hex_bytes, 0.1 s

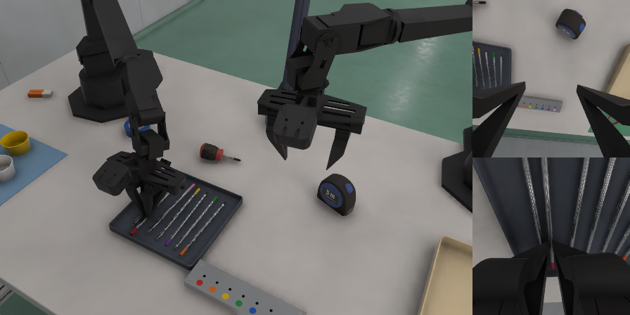R -173 619 542, -11 97 -23, 88 -2 -48, 4. L 110 443 500, 3 100 -4, 92 -4 -38, 66. Camera 637, 0 66 75, 100 0 0

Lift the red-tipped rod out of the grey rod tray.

8047FA7FC80E80A801FFF7F77D77F285483382A1B2
